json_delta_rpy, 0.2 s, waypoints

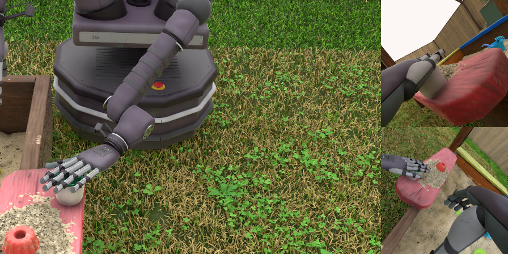R 591 -387 469, 0 0 -100, 100 0 0, 114, tips 15 -24 137, 21 109 141, 4 109 141, -13 110 136, -28 111 118. L 791 -205 278, 42 -42 -81, -59 55 -59, 33, tips 61 -118 83, 27 -161 108, 5 -171 115, -18 -163 109, -41 -137 95. Camera 1827 -152 1204, -81 17 -56, 14 99 10

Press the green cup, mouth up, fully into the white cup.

{"right": {"position": {"x": 0.3, "y": 0.0, "z": -0.2}, "rotation": {"roll": -0.1, "pitch": 0.0, "yaw": 0.0}}, "left": {"position": {"x": -4.0, "y": 1.7, "z": -23.7}, "rotation": {"roll": 1.0, "pitch": 1.8, "yaw": 0.0}, "grip": 0.28, "thumb": {"thumb_x": 0.2, "thumb_y": -0.1, "thumb_z": 0.0}, "index": {"index_x": -0.6, "index_y": 1.2, "index_z": 1.9}, "middle": {"middle_x": -0.3, "middle_y": 1.1, "middle_z": 1.2}, "ring": {"ring_x": -0.5, "ring_y": 1.5, "ring_z": 1.9}, "little": {"little_x": 0.2, "little_y": 0.8, "little_z": 1.0}}}
